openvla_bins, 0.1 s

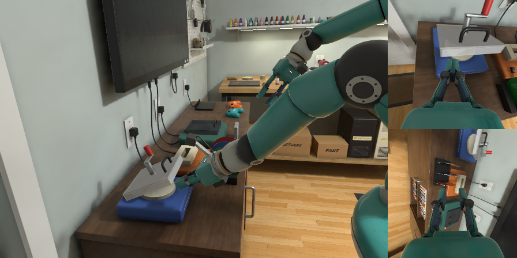R 239 -104 894, -60 79 13, -79 -55 -25, 28. L -34 148 732, -71 45 54, 35 -45 82, 0. Camera 490, -4 -94 -34

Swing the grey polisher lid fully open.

125 133 129 140 122 128 74 120 118 126 129 127 131 0
